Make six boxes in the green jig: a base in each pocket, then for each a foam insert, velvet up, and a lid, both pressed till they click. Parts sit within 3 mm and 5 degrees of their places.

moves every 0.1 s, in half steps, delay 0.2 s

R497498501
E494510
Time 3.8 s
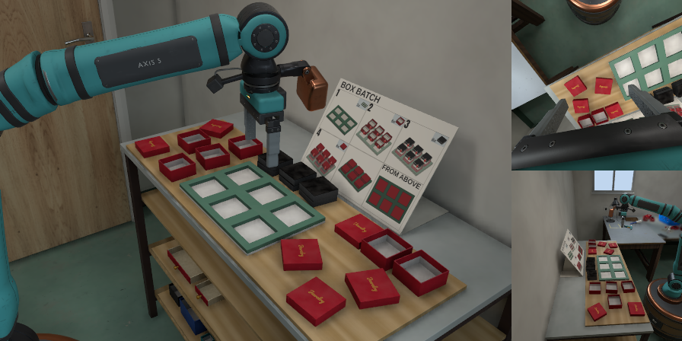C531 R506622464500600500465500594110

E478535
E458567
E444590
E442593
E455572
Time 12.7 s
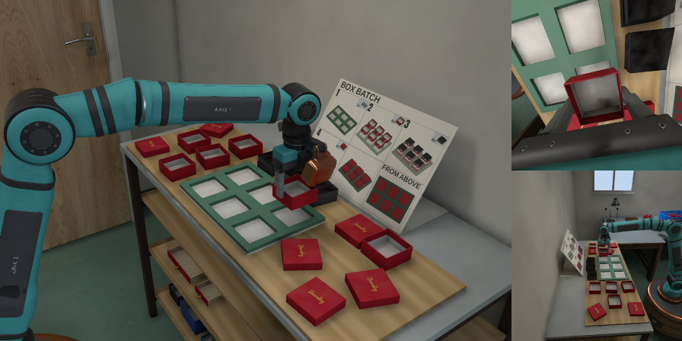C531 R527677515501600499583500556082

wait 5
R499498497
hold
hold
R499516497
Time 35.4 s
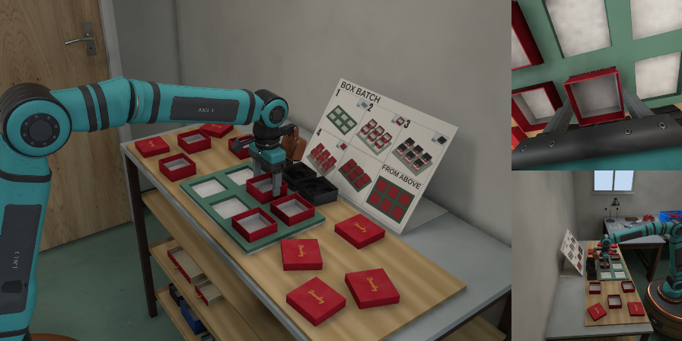C531 R510691540500600500444500583081

hold
R498500499500498500512
hold
hold
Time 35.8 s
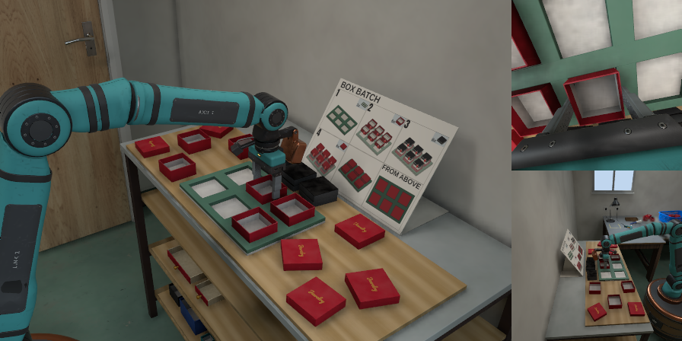C531 R510692540500600500444500583081

hold
R499492497
R499468497
R497440505
R489428536500502500500
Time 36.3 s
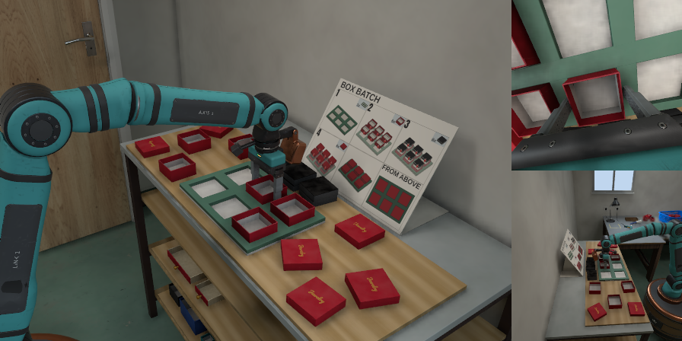C531 R510692540500600500443500582093

R479434576
R473456610500504500500
R469470627
R466480632
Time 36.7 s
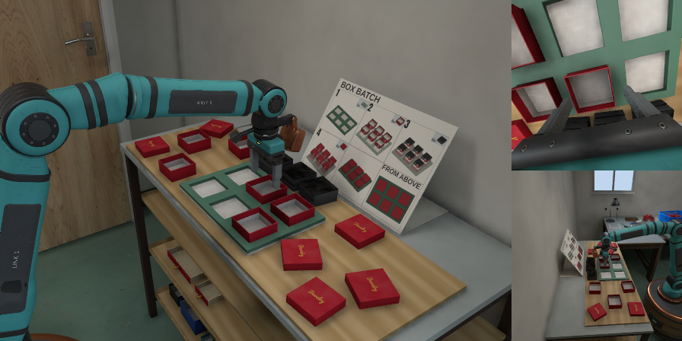C531 R508683544500600500444500583093

R464486633502504501500
R465490633
R465494633502504501500
R466498633
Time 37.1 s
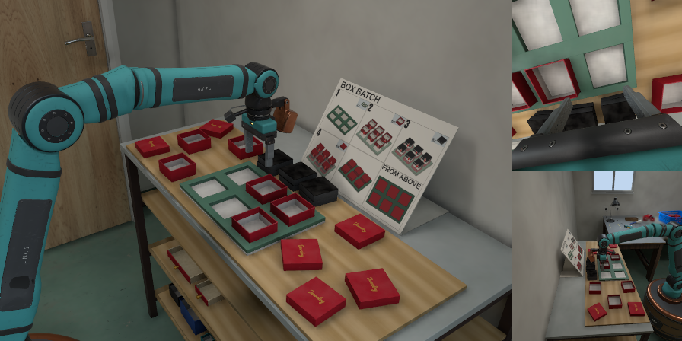C531 R504679565500600499445501583093

R467502633501504498500
R466504632
R467508628500504500500
R472514610
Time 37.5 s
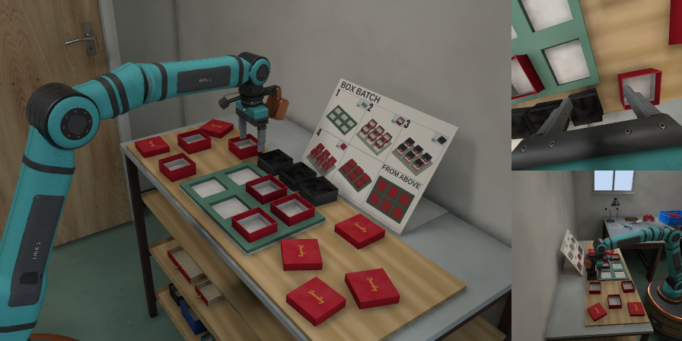C531 R498679587500600500447500585093

R478518585502502501500
R486520550
R492518521
R497512505
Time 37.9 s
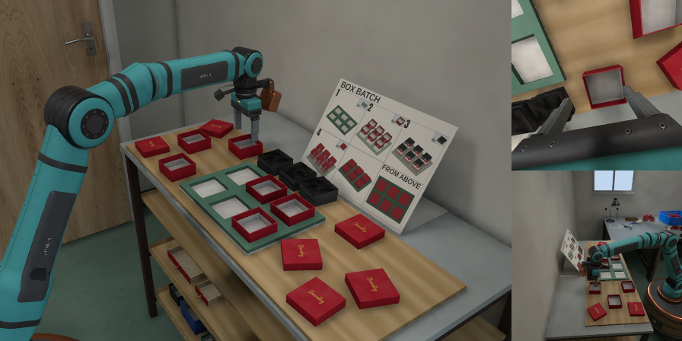C531 R494682606500600499448501585093

hold
hold
hold
hold
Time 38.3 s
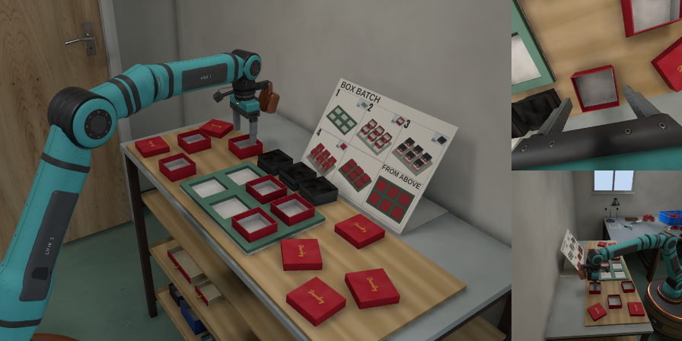C531 R493684609500600500448500586093

R499504497
R499514497
R499530497
R499542497
R499542497
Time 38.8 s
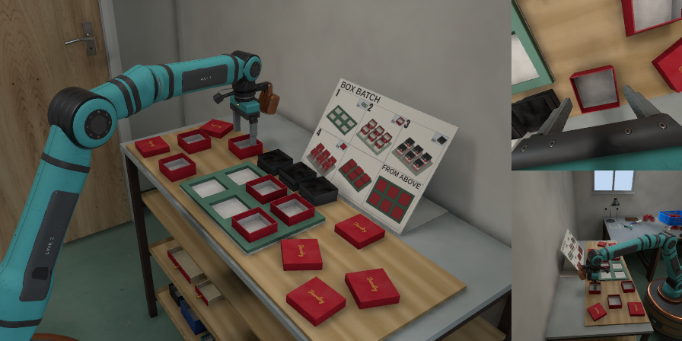C531 R493686609500600500448500586093

R499534497
R499518497
hold
hold
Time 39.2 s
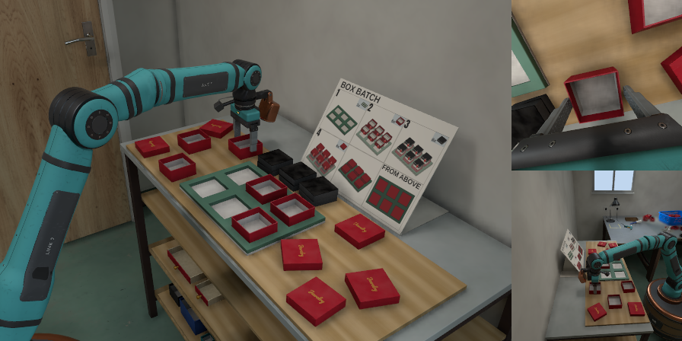C531 R493693609500600500448500586093

hold
hold
R498498499500500500486
hold
hold
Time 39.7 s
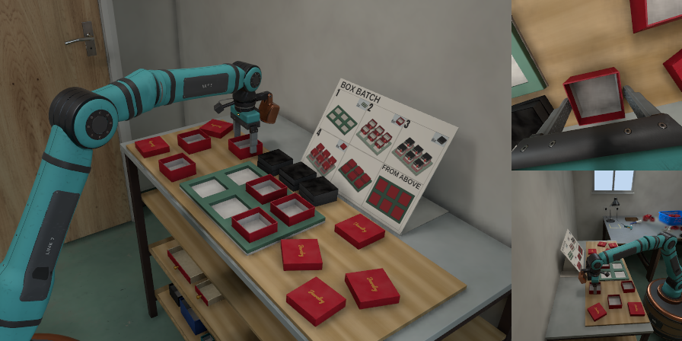C531 R493693609500600500448500586093

hold
R499480497
R499450497
R498418487
R498396468
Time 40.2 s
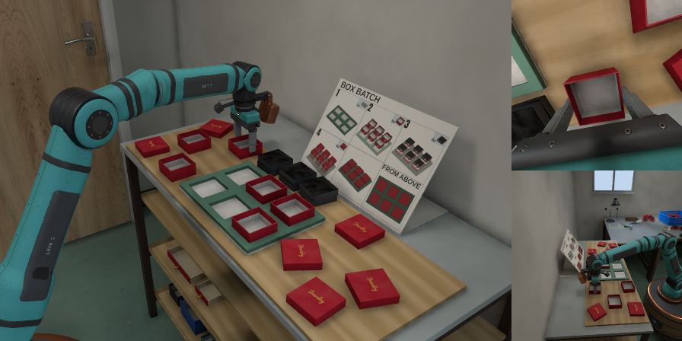C531 R493693609500600500448500586081

R499402436500498500500
R499424401500496500500
R500454373
R497474360500494500500
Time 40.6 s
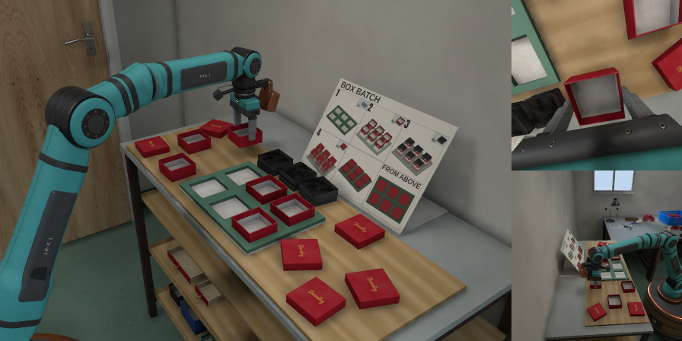C531 R493680606500600500448500585081

R498488355
R498498354500494500500
R498508367
R497518391500496500500
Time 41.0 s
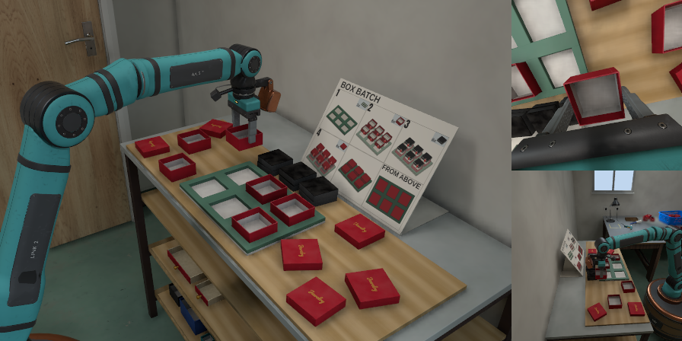C531 R493674585500600500446500584081

R498522424
R499524458
R499518480
hold
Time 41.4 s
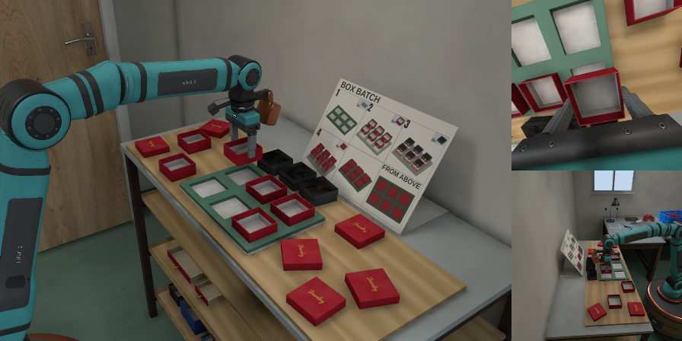C531 R493677567500600500444499583081

R499502497
hold
hold
R499514497500498500500
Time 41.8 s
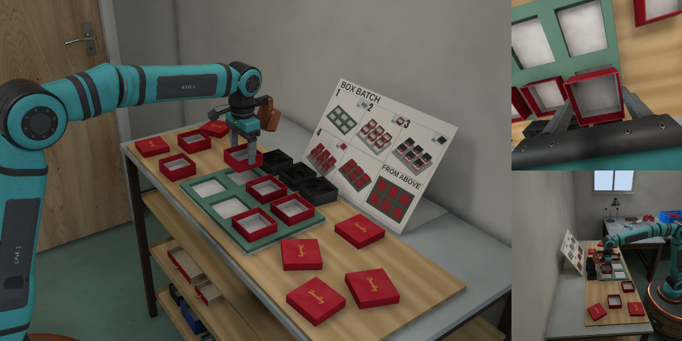C531 R493679564500600500444500583081

R499532497
R499548497
R501550498
R499544497
R499534497
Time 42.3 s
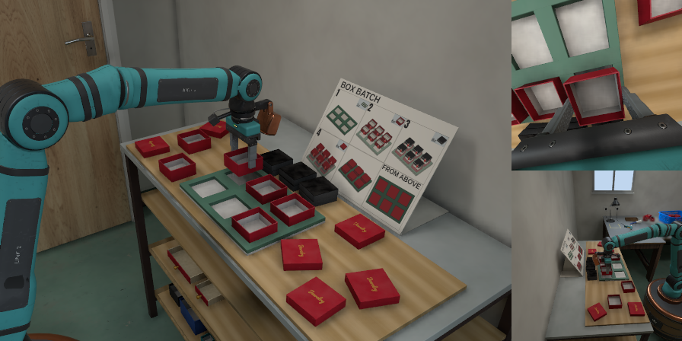C531 R493682564500600500443500582081

R498526499
R498520499
R498514499
hold
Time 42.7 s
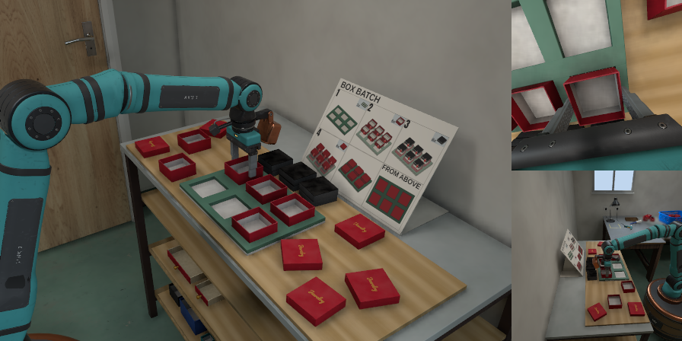C531 R493690564500600500443500582081

hold
R499500497500500500512
hold
hold
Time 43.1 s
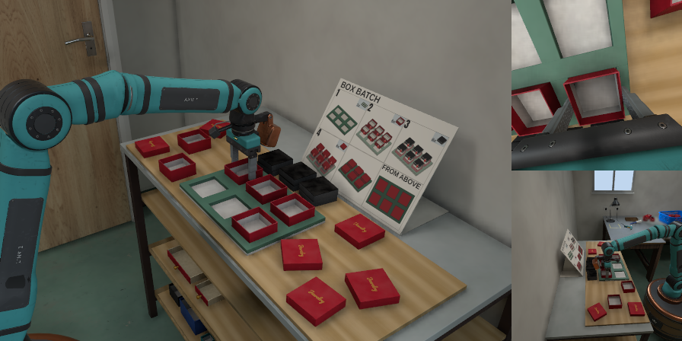C531 R493692565500600500443500582081

hold
R498490499
R498466499
R495440504
R475430526
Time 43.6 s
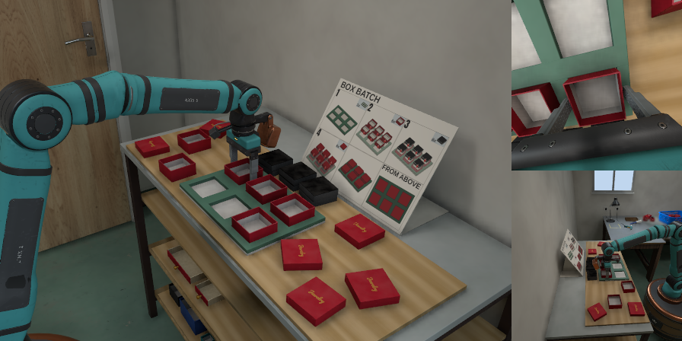C531 R493692564500600500443500582093

R450436555
R430454583
R421468596
R418480601
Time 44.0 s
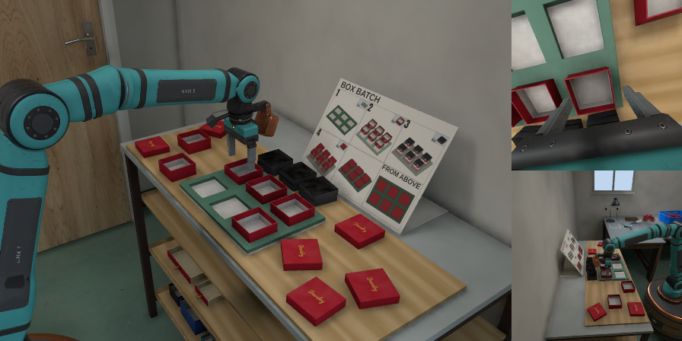C531 R490683568500600500443500582093

R415488602
R413492601
R413494601502502501500
R413498601
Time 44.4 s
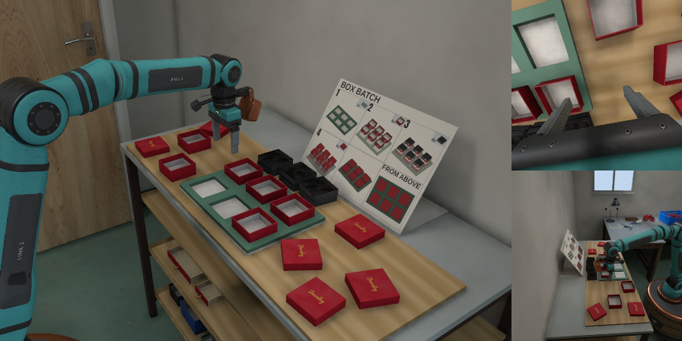C531 R478679584500600499443501582093

R415498602
R414504601
R418508599
R428514584
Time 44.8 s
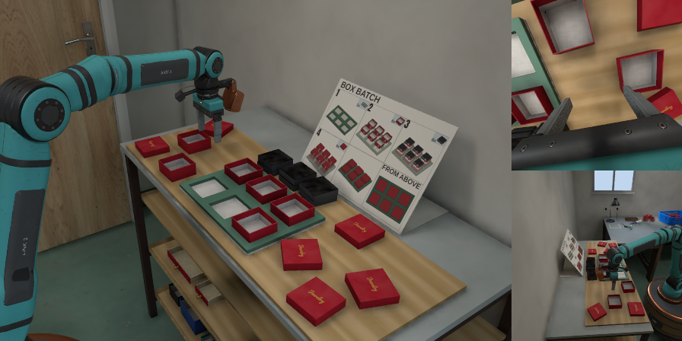C531 R464679601500600500444500583093

R445518564
R467520538
R483518518
R492512504
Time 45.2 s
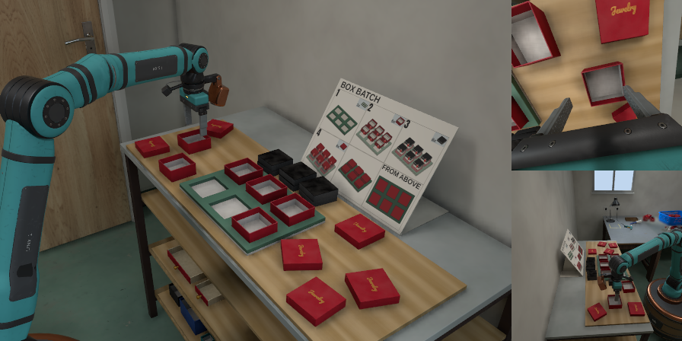C531 R452682615500600500444500583093

hold
hold
hold
hold
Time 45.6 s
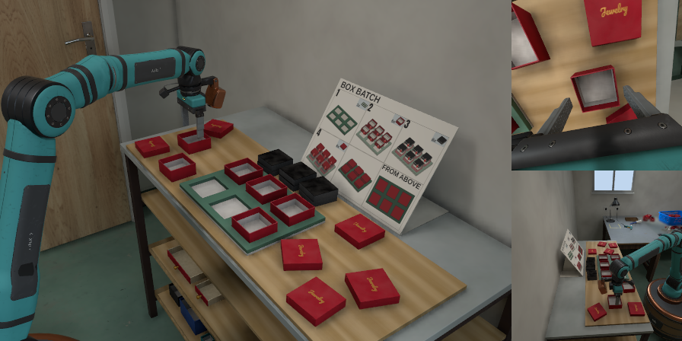C531 R450684618500600500444500583093

R501504498
R501514498
R501532498
R499544497
R499542497
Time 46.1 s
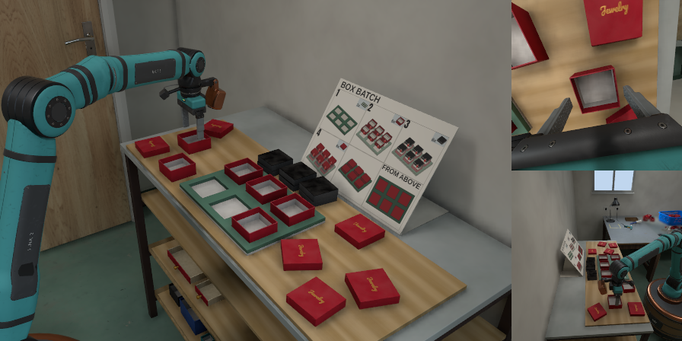C531 R450686618500600500444500583093

R499534497
R499518497
hold
hold
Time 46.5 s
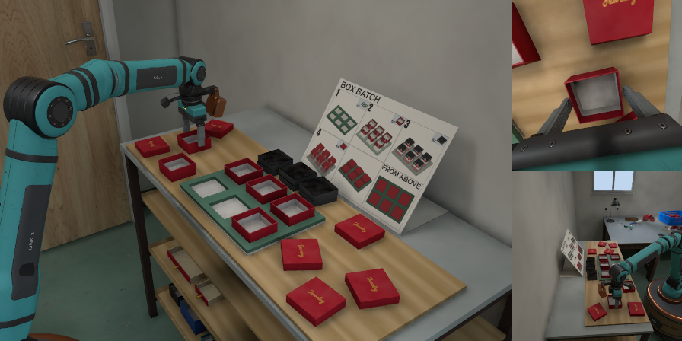C531 R450693618500600500444500583093

hold
hold
R498496499501500498486
hold
hold
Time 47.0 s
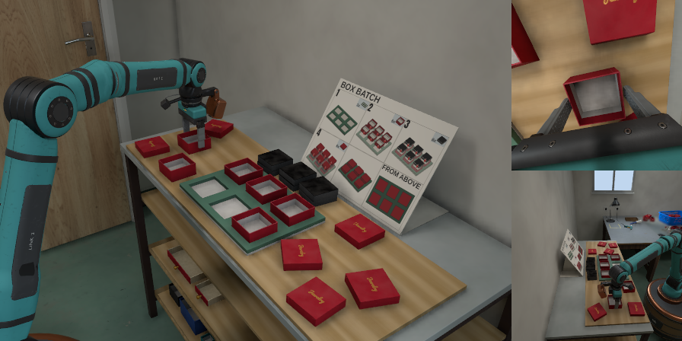C531 R450694618500600500444500583093

hold
R499480497
R499448497
R503418485
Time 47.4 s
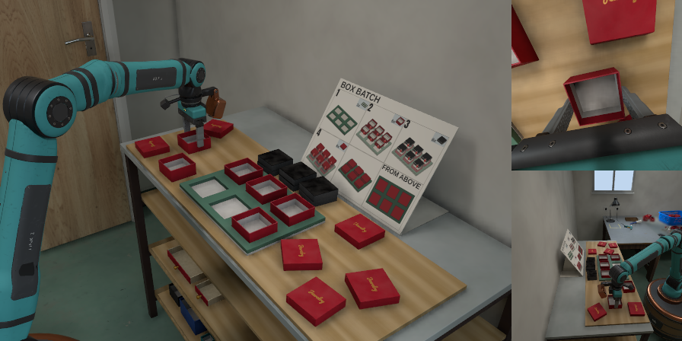C531 R450694618500600500444500583081

R507400461
R516410426
R527430393
R533456370
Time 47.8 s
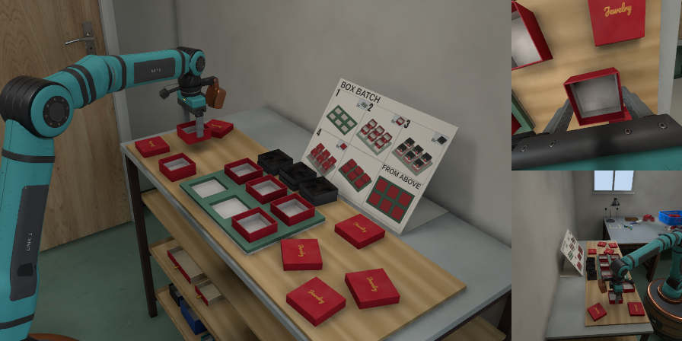C531 R451682615500600500444500583081

R536474358
R537484353
R537488353
R538492352
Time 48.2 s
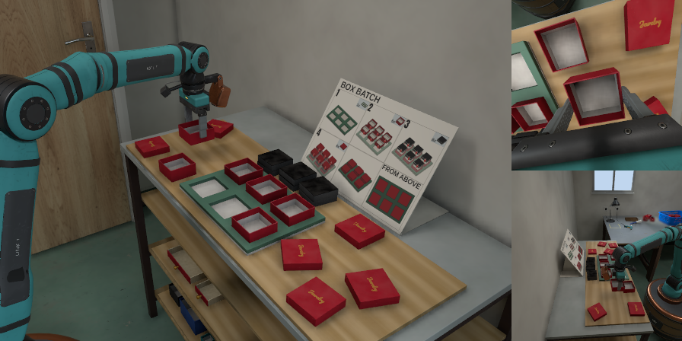C531 R456675595500600501444499583081

R538496352
R538500352
R538506352
R533510365498498499500
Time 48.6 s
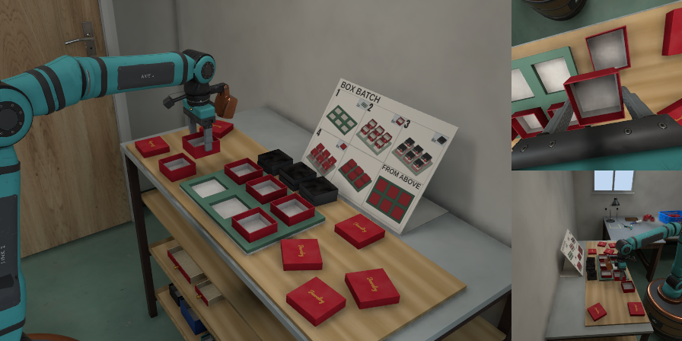C531 R463674572500600501444499583081

R527518388
R518520423
R511522456
R504516481
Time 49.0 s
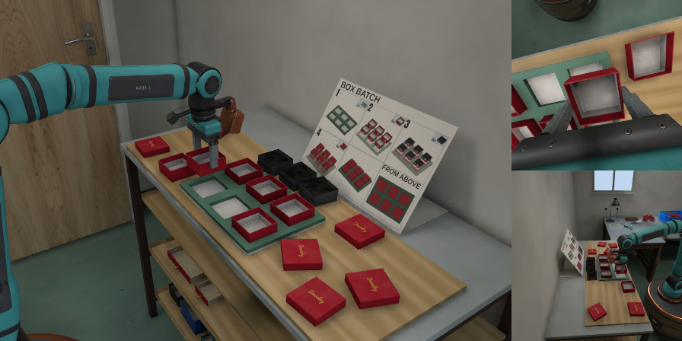C531 R468677551500600501443499582081

hold
R499502497
hold
hold
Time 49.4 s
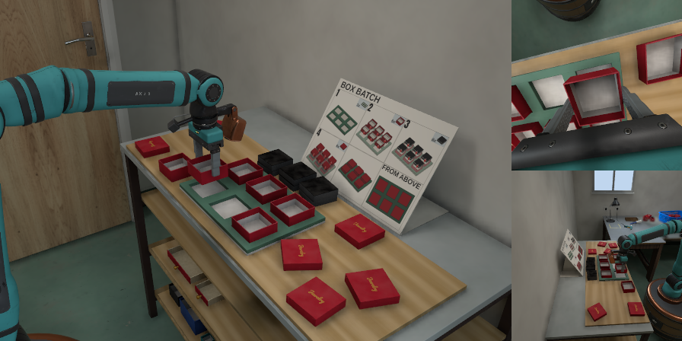C531 R469679548500600500443500582081

R498516499
R498532499
R498548499
R498552499
R498544499
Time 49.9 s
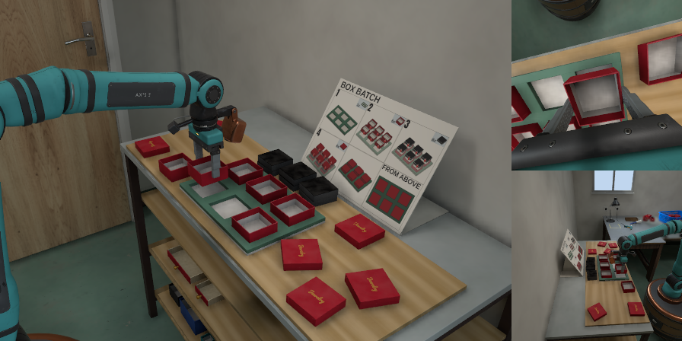C531 R469681548501600500443500582081

R498536499
R498526499
R499520497
hold
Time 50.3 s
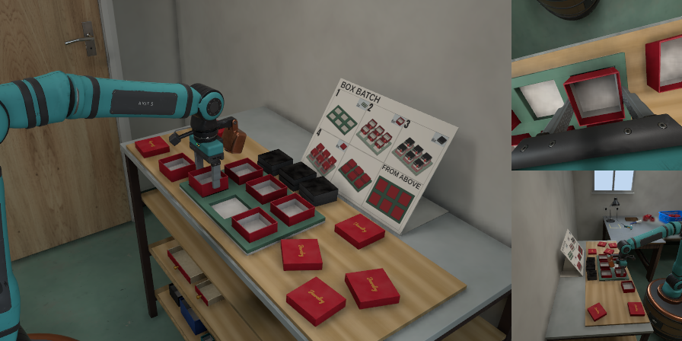C531 R469690548500600500443500582081

R499506497
hold
R498500499
hold
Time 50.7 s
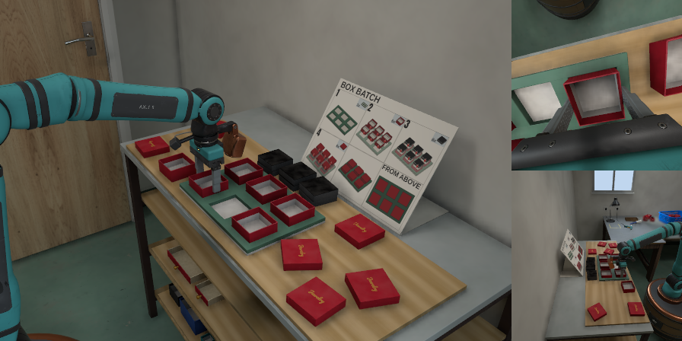C531 R469692548500600500443500582081

hold
R498500499500500500512
hold
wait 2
R499480497
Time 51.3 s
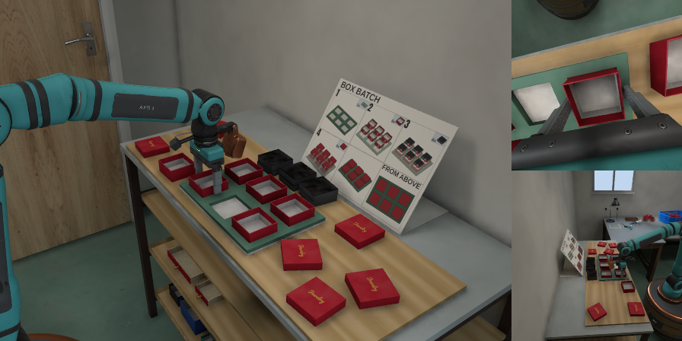C531 R469693548500600500443500582093

R499452497
R484430513
R458424539500498500500
R432438567
R414460586500496500500
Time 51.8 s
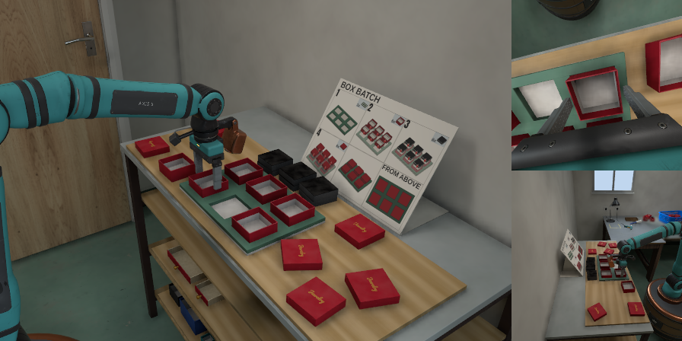C531 R469687548500600500443500582093

R405480594500496500500
R402496597
R412508589500496500500
R427518573
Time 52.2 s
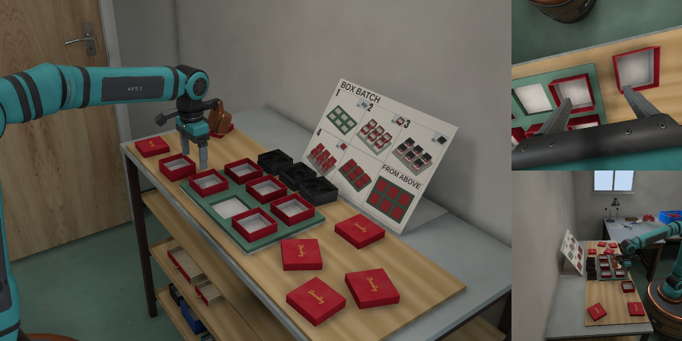C531 R457680560501600500442500581093

R450524548
R472524524
R488518509
hold
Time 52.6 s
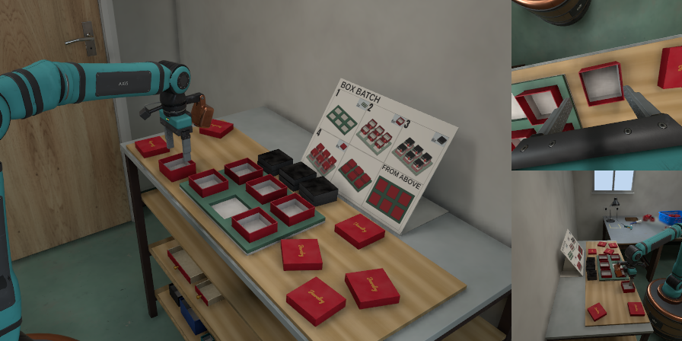C531 R444682573501600499440501580093

R498504499502500501500
hold
hold
hold
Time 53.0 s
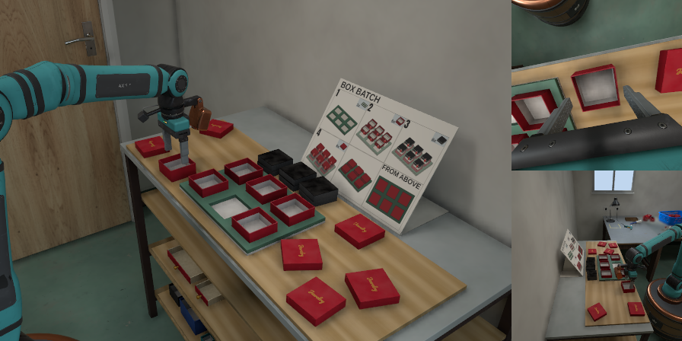C531 R443685575501600500440501580093

R498504499
R498514499500502500500
R497530498
R497542498
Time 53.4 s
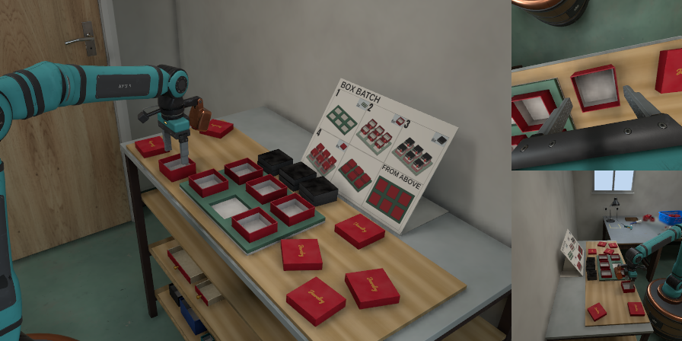C531 R443685575500600500440500580093

R497542498
R498534499
R500520497
hold
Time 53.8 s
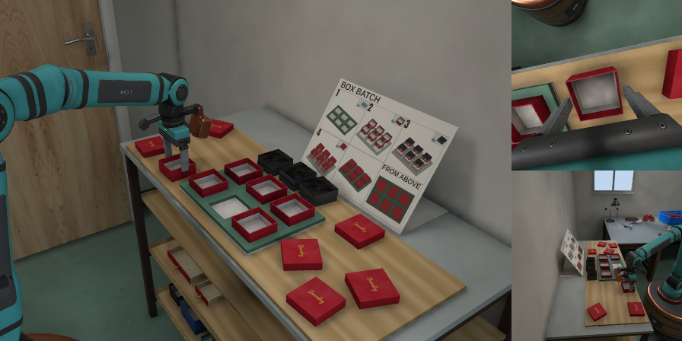C531 R443692575500600500441500581093

hold
hold
R498496499500500500486
hold
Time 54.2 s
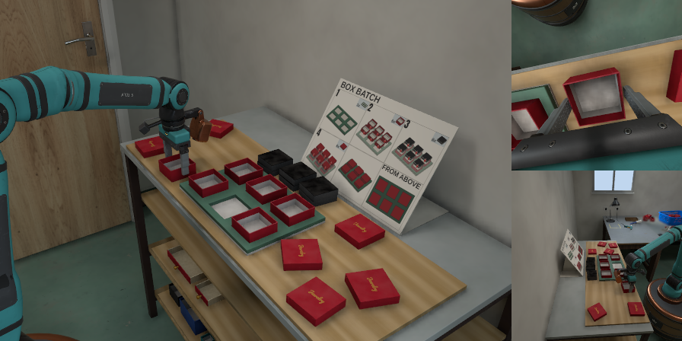C531 R443694575500600500441500581093

hold
hold
R500492497
R500466497
R502436494
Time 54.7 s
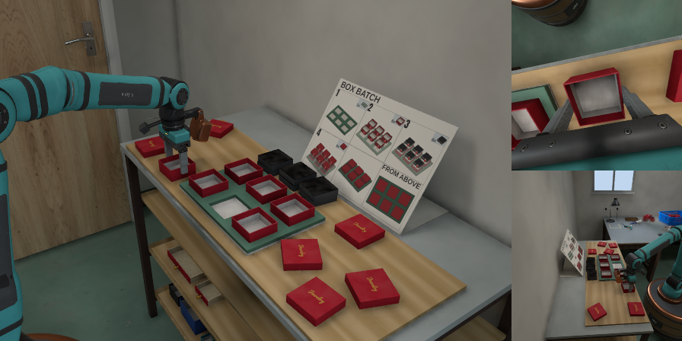C531 R443694575500600500441500581081

R513410482
R526404464
R550420438
R567444415500502500500
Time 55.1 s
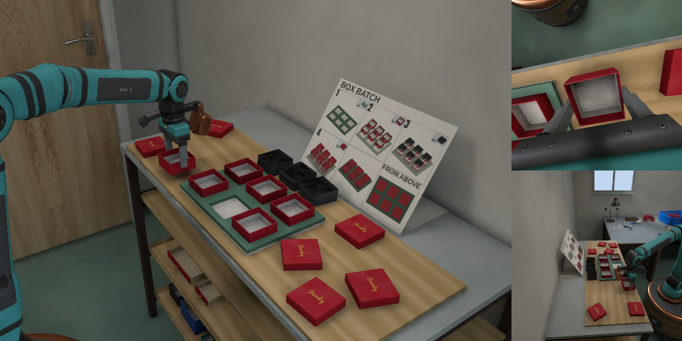C531 R443686574500600500441500581081

R582466399
R586478392
R588486391500502500500
R589492389
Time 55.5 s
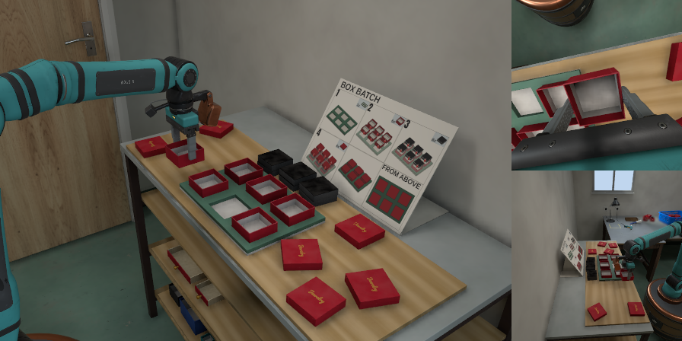C531 R453676563500600500442500581081

R589496389
R589500389498502499500
R590504390
R587508393498502499500
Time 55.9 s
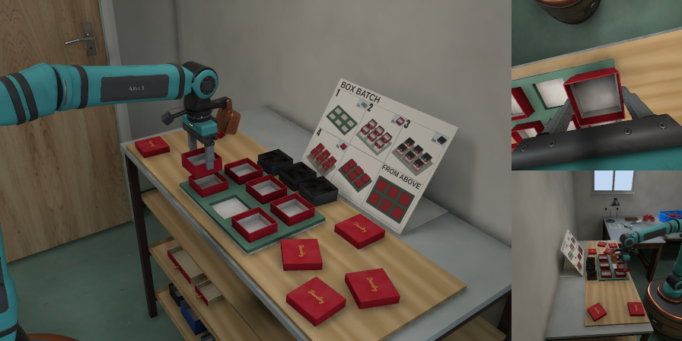C531 R467674546499600501442499582081

R575514406
R558520426
R535522453
R516520477
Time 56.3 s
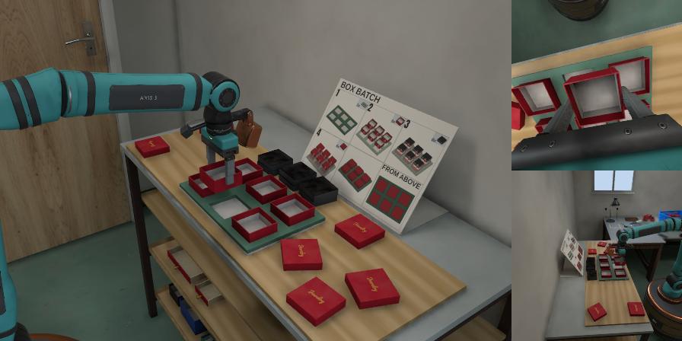C531 R481676529499600500443499582081

R503514492
hold
hold
hold
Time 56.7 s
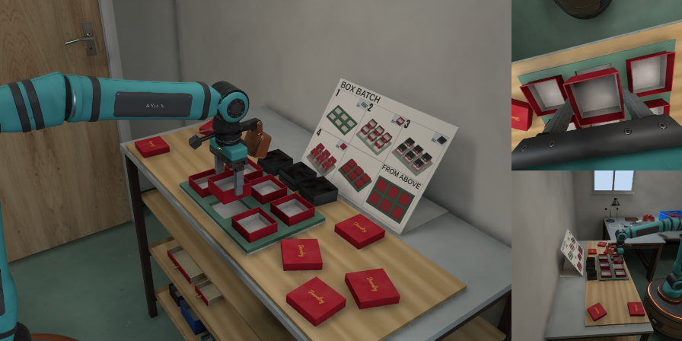C531 R485679524500600500443500582081

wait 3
R500498500
hold
hold
R498516499
R497534498
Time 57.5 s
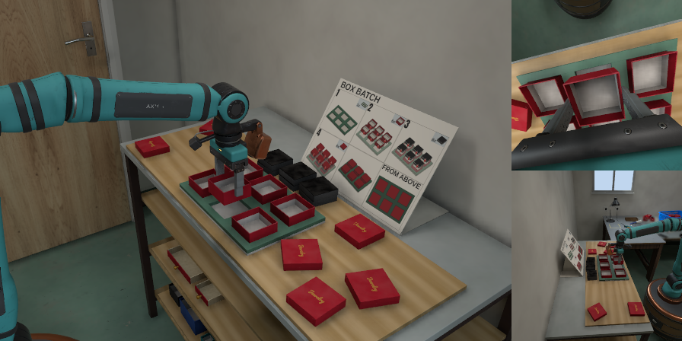C531 R485680524500600500443500582081

R497550498
R498552499
R498544499
R498534499
